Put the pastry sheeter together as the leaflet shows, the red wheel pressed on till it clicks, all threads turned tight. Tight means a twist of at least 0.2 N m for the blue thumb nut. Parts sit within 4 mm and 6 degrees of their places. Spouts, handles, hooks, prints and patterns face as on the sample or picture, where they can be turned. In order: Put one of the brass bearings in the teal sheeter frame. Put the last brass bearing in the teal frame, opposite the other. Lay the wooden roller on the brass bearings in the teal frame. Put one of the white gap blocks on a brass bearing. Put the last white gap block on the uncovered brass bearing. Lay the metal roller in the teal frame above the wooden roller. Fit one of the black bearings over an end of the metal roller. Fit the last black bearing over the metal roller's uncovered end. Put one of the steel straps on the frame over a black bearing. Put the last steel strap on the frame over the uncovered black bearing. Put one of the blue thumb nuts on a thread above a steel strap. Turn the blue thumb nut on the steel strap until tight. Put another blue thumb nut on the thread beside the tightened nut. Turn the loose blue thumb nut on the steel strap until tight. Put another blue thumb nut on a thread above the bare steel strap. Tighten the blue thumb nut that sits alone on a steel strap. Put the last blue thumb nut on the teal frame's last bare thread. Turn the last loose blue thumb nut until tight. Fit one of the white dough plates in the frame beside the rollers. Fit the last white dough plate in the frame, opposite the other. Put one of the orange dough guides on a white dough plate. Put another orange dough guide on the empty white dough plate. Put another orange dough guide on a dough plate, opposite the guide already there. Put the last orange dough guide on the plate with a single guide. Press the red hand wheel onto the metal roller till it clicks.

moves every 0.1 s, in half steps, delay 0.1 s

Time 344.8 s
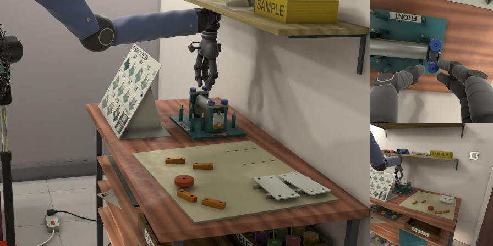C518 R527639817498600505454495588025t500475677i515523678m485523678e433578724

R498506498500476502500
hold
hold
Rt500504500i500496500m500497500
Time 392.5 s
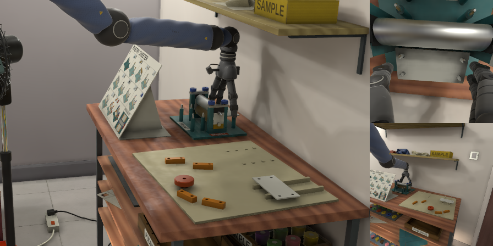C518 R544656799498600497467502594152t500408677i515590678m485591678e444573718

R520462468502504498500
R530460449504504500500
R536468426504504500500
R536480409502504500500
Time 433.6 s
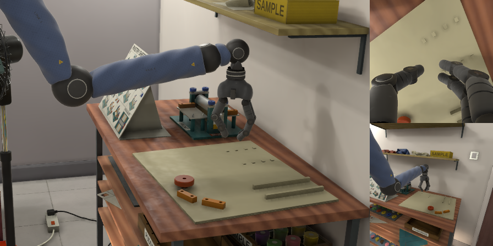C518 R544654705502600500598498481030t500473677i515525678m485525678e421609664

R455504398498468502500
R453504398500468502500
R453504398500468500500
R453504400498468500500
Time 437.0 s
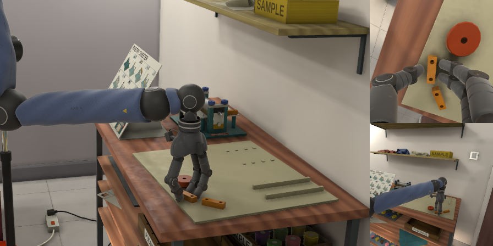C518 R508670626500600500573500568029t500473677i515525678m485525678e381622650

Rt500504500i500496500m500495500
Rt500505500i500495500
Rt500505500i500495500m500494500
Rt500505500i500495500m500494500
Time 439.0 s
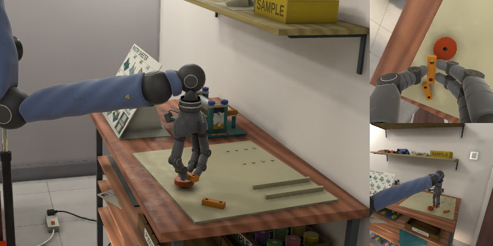C518 R509658636501600500566499575013t500482676i515517678m485517678e382622653

R506498611500476500500
R506504611502476500500
R506502613502474500500
R504500611502474500500
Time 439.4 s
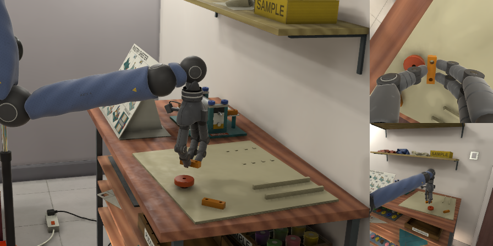C518 R511658660501600500551500586013t500482676i515517678m485517678e382622658

R504498611502476500500
R504496613502476500500
R504494611502474500500
R504490611502474500500
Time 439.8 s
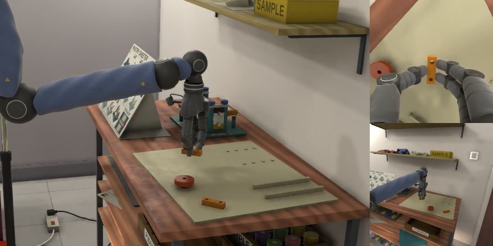C518 R512658685501600499534500594013t500482676i515517678m485517678e385621663

R504488611502476500500
R504486613502476500500
R502486613502474498500
R502484611502474498500
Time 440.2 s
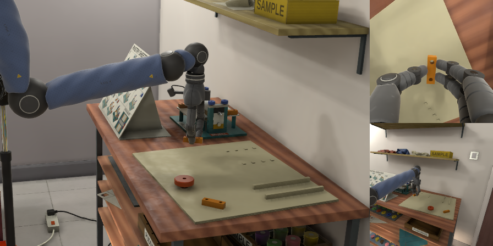C518 R513656709500600500516500599013t500482676i515517678m485517678e390619670

R500482611502474500500
R500478611502474500500
R500478613504474500500
R500476611504476500500
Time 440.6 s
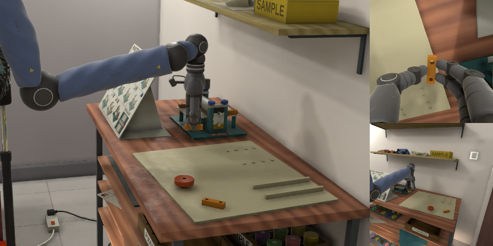C518 R514653733501600500497500600013t500482676i515517678m485517678e397616679

R498474610502476502500
R498474608502476502500
R501478605502476502500
R506488593502480500500
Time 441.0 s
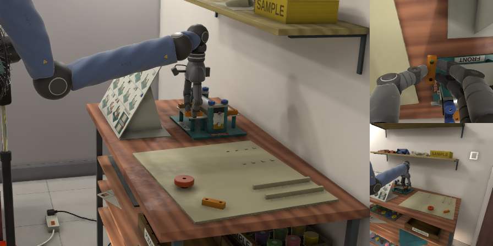C518 R514649757499600501479499598013t500482676i515517678m485517678e404611692

R514496576500484500500
R518504552500488498500
R518506534500492498500
R508504515
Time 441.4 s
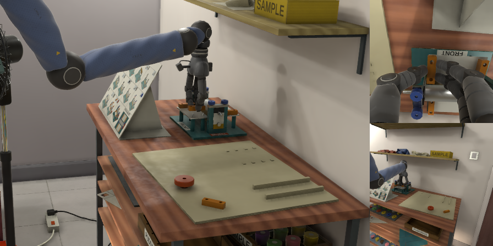C518 R518649772499600499468500595013t500482676i515517678m485517678e412604699

hold
hold
hold
R500502498504500498500
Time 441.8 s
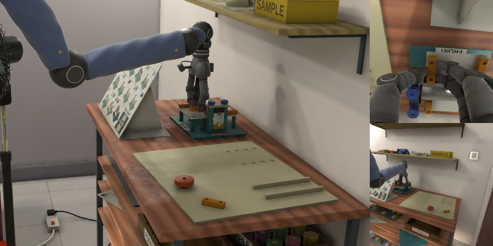C518 R518650773499600500467500594013t500482676i515517678m485517678e414603700

R502506498508500499500
R500508498
R498508500
R498510500
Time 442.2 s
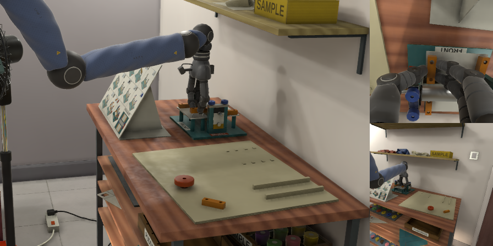C518 R519652773499600503467497594013t500482676i515517678m485517678e412604700

R498510500
R498510500
R498510500
hold
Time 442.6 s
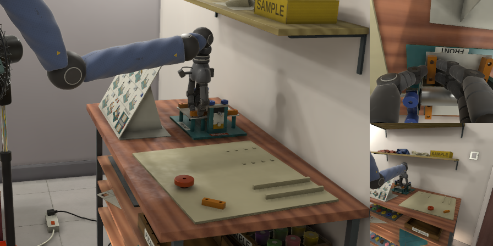C518 R519655773499600503467497594013t500482676i515517678m485517678e413604699

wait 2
Rt500505498i500496499m500496499
Rt500501500i500499500m500499500
Rt500499500i500502500m500501500
Rt500497500i500503500m500503500
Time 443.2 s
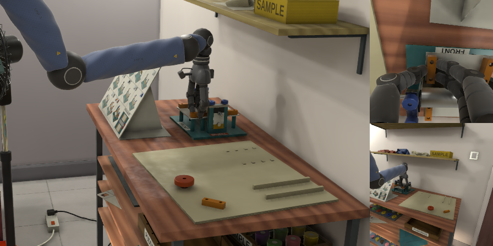C518 R519655773499600503467497594015t500481676i515518678m485518678e413604699

Rt500496500i500504500m500504500
hold
Ri500503500m500503500
Rt500498500
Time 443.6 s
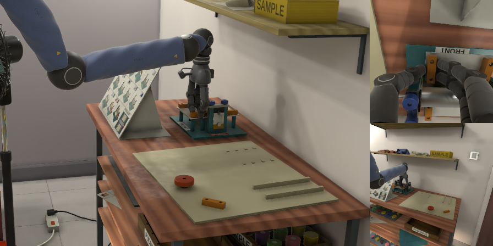C518 R519655773499600503467497594023t500477676i515522678m485522678e413604699

hold
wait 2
R496482500
R496466498t500498500i500502500m500502500
R496460498
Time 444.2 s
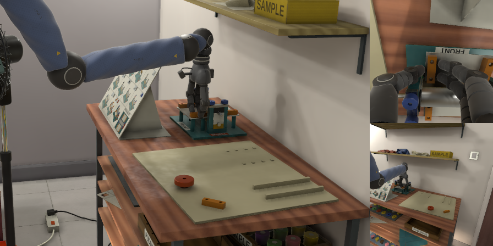C518 R519654773499600503467497594026t500475676i515523678m485523678e412604699

R495462491500502500500
R493466475500504500500
R489474453500506500500
R490484426500510500500
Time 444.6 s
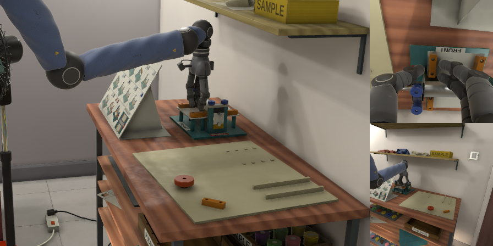C518 R518647771499600504468496595029t500473676i515525678m485525678e411605700

R494494407500512500500
R501506398498514500500
R506516394498514500500
R510518394498514500500
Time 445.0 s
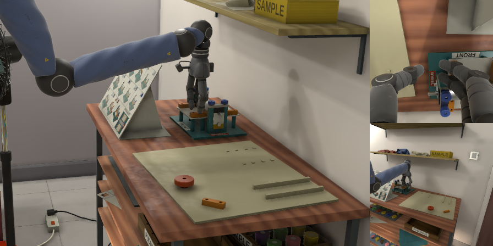C518 R518646752500600504477496597029t500473676i515525678m485525678e404610694

R510518392498516500500
R510514394498516500500
R508512392498514500500
R508510392498514498500
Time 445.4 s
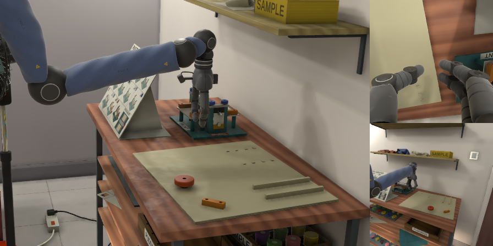C518 R520651730500600504488496599029t500473676i515525678m485525678e401613685

R508510392498516498500
R506508392498516500500
R506506392496514500500
R506506392496514500500
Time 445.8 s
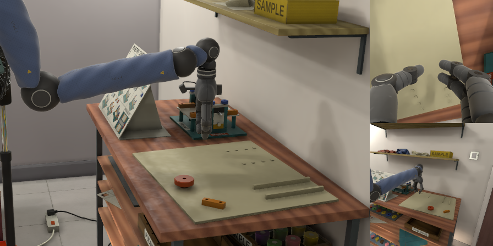C518 R522653706501600504499496600029t500473676i515525678m485525678e398616677

R506508392498514500500
R506506390498514500500
R504506390498516500500
R504506392498516500500
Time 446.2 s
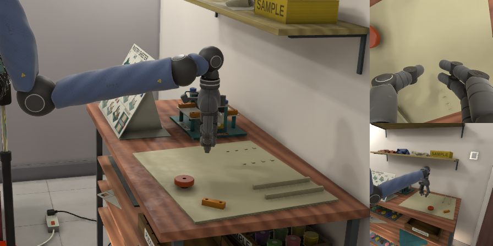C518 R524656683501600502509497600029t500473676i515525678m485525678e397618670

R504506392498514502500
R504504392498514502500
R502504392498514500500
R502504390498514500500
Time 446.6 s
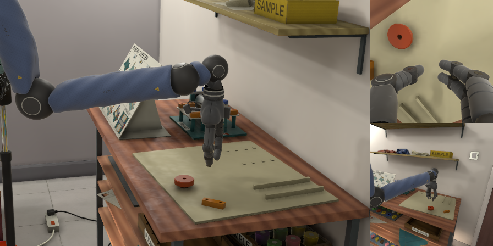C518 R525658659500600502521498598029t500473676i515525678m485525678e398618664

R502504390498514500500
R504504390498516500500
R504504394496514502500
R503508402496514502500
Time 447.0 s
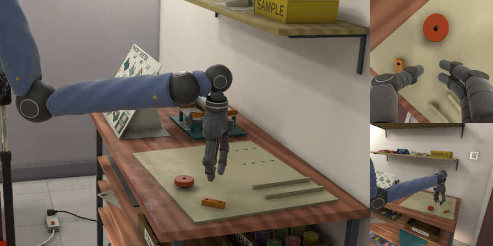C518 R526659636501600502531498595029t500473676i515525678m485525678e400618657

R499512415498512500500
R499510437498508500500
R501506458498506500500
R498504480
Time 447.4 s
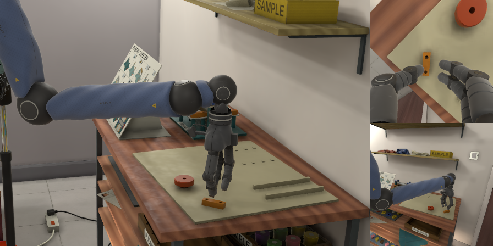C518 R527662618500600500539500592029t500473676i515525678m485525678e403617649

hold
hold
R498496500
R498498500
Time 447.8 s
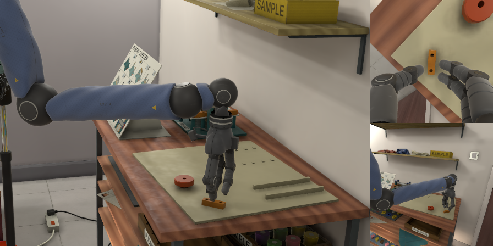C518 R527663615500600500540500591029t500473676i515525678m485525678e403617647

R498506500
R498514500
R498520500
R498520500
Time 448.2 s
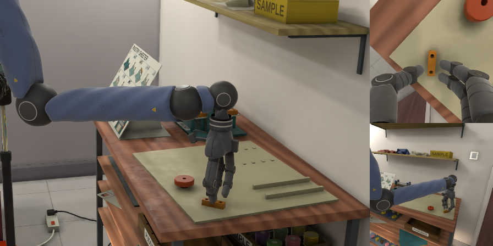C518 R527666615499600500540501591029t500473676i515525678m485525678e402617647

R498520500
R498516500
R498508500
hold
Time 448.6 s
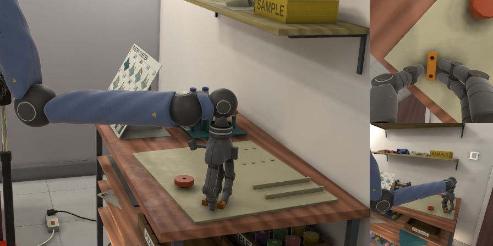C518 R527670615499600500540501591029t500473676i515525678m485525678e402617646

Rt500504500i500496500m500496500
Rt500505500i500495500m500495500
Ri500495500m500495500
Rt500505500i500495500m500494500
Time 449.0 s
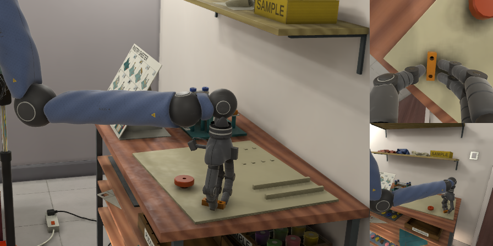C518 R527670615500600500540500591023t500477676i515522678m485523678e402617646

Rt500505500i500495500m500494500
Rt500505500i500495500m500494499
Rt500499500i500499500m500493499
Rt500502499i500498499m500497499
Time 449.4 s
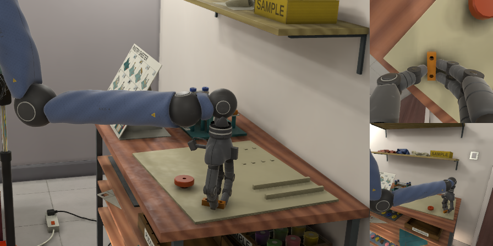C518 R527670615500600500540500591015t500481677i515518679m485520679e402617646

Rt500506497i500495498m500495498
Rt500511496i500493497m500493497
Rt500512496i500492497m500492497
hold
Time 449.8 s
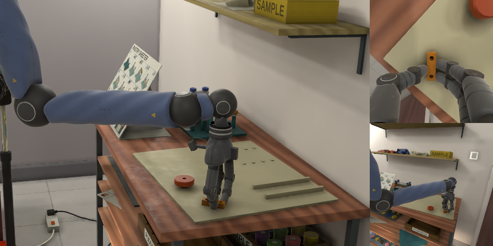C518 R527670615500600500540500591014t500482676i515517678m485518678e402617646

Ri500492497m500492497
hold
Rt500510496
R496494500
R498484500
R500474502500502500500
R500470516500506500500
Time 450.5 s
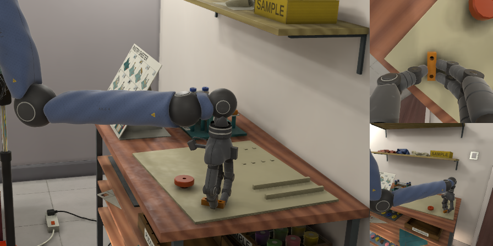C518 R527669615500600500540500591013t500482676i515517678m485519678e402617646

R502470536500514500500
R505468561500522500500
R509462580500528498500
R510462592502534500500
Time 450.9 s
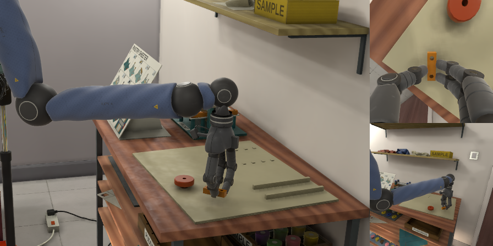C518 R529663623500600500549500587013t500482676i515517678m485518678e402617648

R513464600502538500500
R515474604500538498500
R515484604500538498500
R515488602502538500500
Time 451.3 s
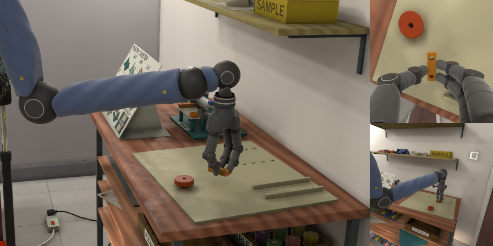C518 R532657643500600499571500571013t500482676i515517678m485518678e403617651

R515488602502538500500
R517488602502538498500
R517488600502538498500
R519488601502538500500
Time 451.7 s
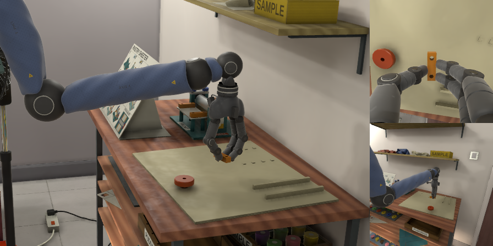C518 R536655666500600499588500548013t500482676i515517678m485518678e407615654

R519488601502538500500
R519486601502538498500
R519486601502538498500
R521484603502538500500
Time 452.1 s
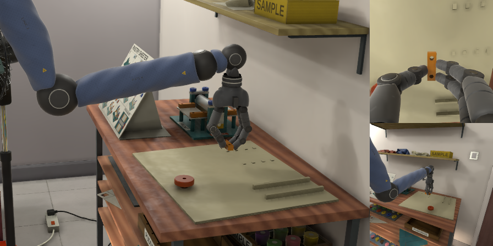C518 R540653688500600499598500521013t500482676i515517678m485518678e415612659

R521484603500538500500
R523484603500538500500
R523486603502538498500
R525484603502538498500
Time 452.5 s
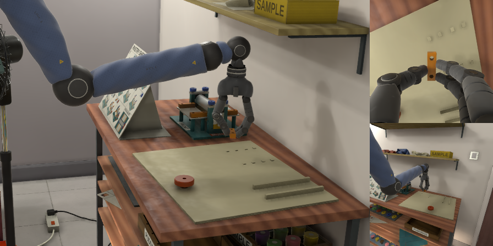C518 R545651710499600499600501492013t500482676i515517678m485518678e425606667

R527484606502538498500
R529482606502538496500
R529486604500536496500
R529486606500536496500
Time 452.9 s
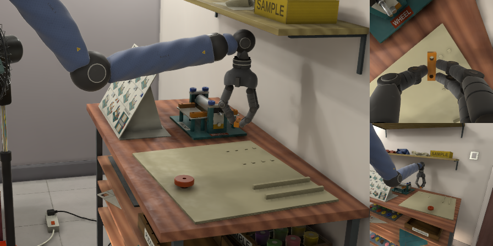C518 R552649733500600499593500464013t500482676i515517678m485518678e435598680

R525486605502536496500
R518486609503534494500
R510486610503534492500
R496488608503534492500
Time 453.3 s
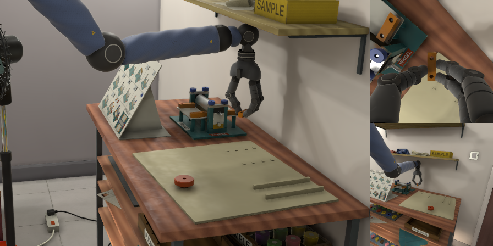C518 R558647756501600499581499441013t500482676i515517678m485518678e443586697

R482490607503532494500
R465494603503530494500
R453496599503530494500
R446502593502530498500
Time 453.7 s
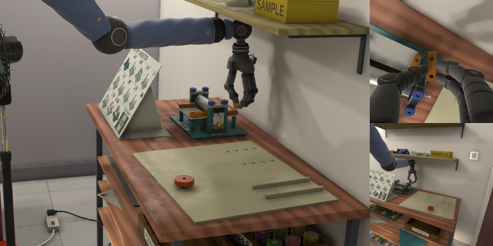C518 R555646779505600500564497423013t500482676i515517678m485518678e443577713

R448502587502530500500
R449508583502530504500
R451508579501530506500
R459504566502524504500
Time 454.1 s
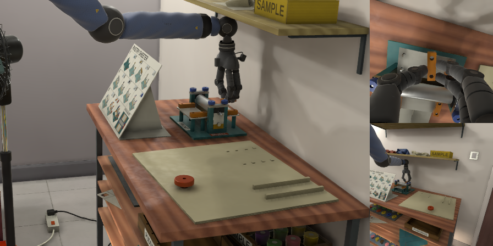C518 R544648799504600500545498411013t500482676i515517678m485518678e439570728

R467502547500518504500
R474500531500514504500
R481498524500510502500
R489498511
